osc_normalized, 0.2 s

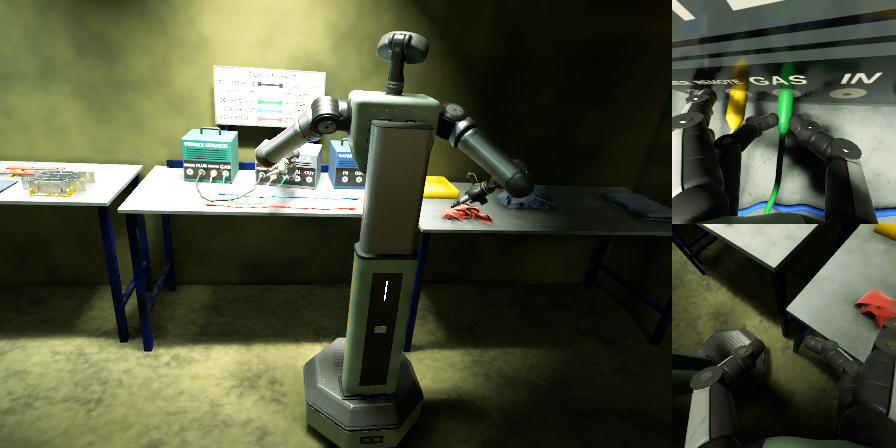R 237 -408 983, 54 48 -69, 67 -74 0, 43, tips 0 -31 144, 23 101 131, 0 30 146, -23 100 131. L 728 364 920, 64 13 -75, -16 -94 -30, 9, tips 0 14 144, 23 -77 146, 0 -13 146, -23 -87 141. Base. Camera -1516 415 1669, 90 -14 -41, -12 -99 7

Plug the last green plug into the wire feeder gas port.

[0.011, 0.000, -0.003, 0.000, 0.000, 0.000, 0.32, 0.000, 0.000, 0.000, 0.000, 0.000, 0.000, 0.000, 0.000, 0.000, 0.000, 0.000, 0.000, -0.033, 0.011, -0.008, 0.000, 0.000, 0.000, 1.00, 0.000, 0.000, 0.000, 0.000, 0.000, 0.000, 0.000, 0.000, 0.000, 0.000, 0.000, 0.000, 0.004, 0.000, -0.003]
